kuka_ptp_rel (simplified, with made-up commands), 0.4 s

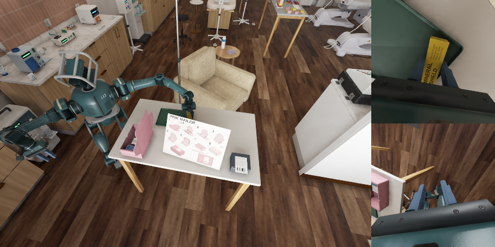R joints 99 81 -67 109 -72 101 -132, 390 -366 1035, 22 23 -95, -23 -93 -28, 35. L joints 114 70 -121 60 -79 87 -35, 455 598 882, 0 0 -100, 39 92 0, 35. Torso joints 288. Base. Camera 1253 24 1929, -53 36 -76, 57 82 0

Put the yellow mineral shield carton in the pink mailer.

R: PTP_REL {A1 0.03, A2 -0.02, A3 0.02, A4 0.03, A5 0.01, A6 0.03, A7 0.06}
L: PTP_REL {A1 9.24, A2 0.33, A3 3.84, A4 2.81, A5 -3.42, A6 11.90, A7 -2.25}
L: GRIP(30.2)
